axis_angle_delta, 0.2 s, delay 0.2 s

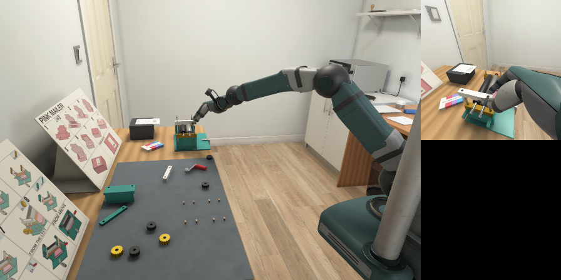R 706 421 136, 15 68 -72, 98 -21 1, 1, tips 16 35 124, 16 57 125, 7 45 63. Base. Camera -385 715 527, 87 -29 -39, -32 -95 1

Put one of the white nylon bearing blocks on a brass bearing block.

position: -0.2 -0.1 -0.3; rotation: 0.60 -0.46 -0.66 0.8; gripper: 0.0; thumb: 0.3 2.4 -1.0; index: 0.5 -2.4 -1.1; middle: 0.0 0.0 0.0
base: 0.0 0.0 0.0
